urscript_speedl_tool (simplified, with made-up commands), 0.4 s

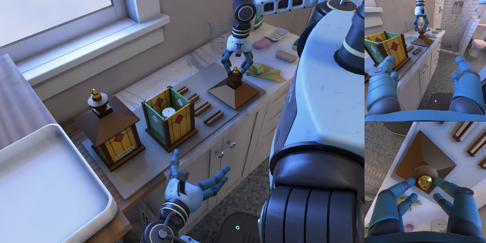R 171 574 778, 0 100 0, -98 0 19, 35, tips 19 -26 131, 19 25 131, -19 25 131, -19 -25 131. L 13 549 335, 39 24 89, 91 0 -40, 112, tips 19 66 131, 19 -66 131, -19 -66 131, -19 66 131. Base. Camera 700, -4 74 67, 100 6 0

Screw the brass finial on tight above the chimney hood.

right: speedl(in_tool([0.016, 0.036, -0.001, -0.01, 0.00, -2.18]), a=5)
right: rq_move(176)
right: set_thumb([0.000, 0.000, 0.000])
right: set_index([0.000, 0.000, 0.000])
right: set_middle([0.000, 0.000, 0.000])
right: set_ring([0.000, 0.000, 0.000])
left: speedl(in_tool([0.000, -0.001, 0.000, 0.00, 0.00, 0.00]), a=5)
left: rq_move(0)
left: set_thumb([0.000, 0.000, 0.000])
left: set_index([0.000, 0.000, 0.000])
left: set_middle([0.000, 0.000, 0.000])
left: set_ring([0.000, 0.000, 0.000])
set_base([0.000, 0.000, 0.000])
